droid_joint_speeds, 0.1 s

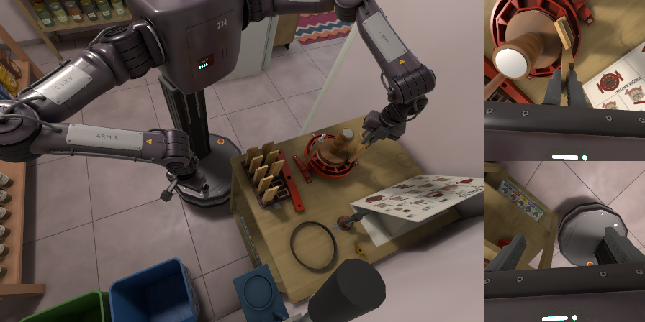R joints 109 69 -129 130 -70 -8 -150, 335 -273 877, 0 0 -100, -89 -45 0, 110. L joints 111 23 -136 55 -70 37 -126, 632 294 981, -1 0 -100, 92 39 -1, 8. Torso joints 733. Base. Camera 636 -368 1618, -32 36 -87, 67 74 6

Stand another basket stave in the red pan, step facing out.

[0.04, 0.02, 0.02, 0.03, -0.04, 0.02, 0.02, 0.00, -0.10, 0.10, 0.10, 0.10, 0.12, -0.21, -0.17, 1.00, -0.013, 0.000, 0.000, 0.00]
